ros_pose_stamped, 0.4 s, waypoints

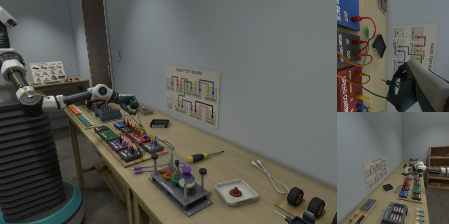R 534 -608 152, 42 -60 -68, 85 52 6, 0, tips 18 36 106, 19 56 108, 7 45 62, -10 43 56, -22 41 51. Base. Camera 26 -1675 533, 53 79 -31, 83 -56 -3
pose: {position: {x: 0.5344, y: -0.6077, z: 0.1520}, orientation: {x: 0.457, y: 0.794, z: -0.172, w: 0.361}}
gripper: {position: 0.0000}
thumb: {thumb_x: 0.0185, thumb_y: 0.0358, thumb_z: 0.1062}
index: {index_x: 0.0189, index_y: 0.0559, index_z: 0.1077}
middle: {middle_x: 0.0067, middle_y: 0.0453, middle_z: 0.0623}
ring: {ring_x: -0.0100, ring_y: 0.0432, ring_z: 0.0559}
little: {little_x: -0.0218, little_y: 0.0413, little_z: 0.0513}
base: {forward: 0.0000, left: 0.0000, turn_left: 0.000}

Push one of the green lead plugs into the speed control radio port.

pose: {position: {x: 0.5243, y: -0.6338, z: 0.0922}, orientation: {x: 0.458, y: 0.792, z: -0.170, w: 0.366}}
thumb: {thumb_x: 0.0207, thumb_y: 0.0596, thumb_z: 0.0895}
index: {index_x: 0.0237, index_y: 0.0339, index_z: 0.0909}
middle: {middle_x: 0.0068, middle_y: 0.0453, middle_z: 0.0622}
ring: {ring_x: -0.0102, ring_y: 0.0434, ring_z: 0.0556}
little: {little_x: -0.0213, little_y: 0.0409, little_z: 0.0510}
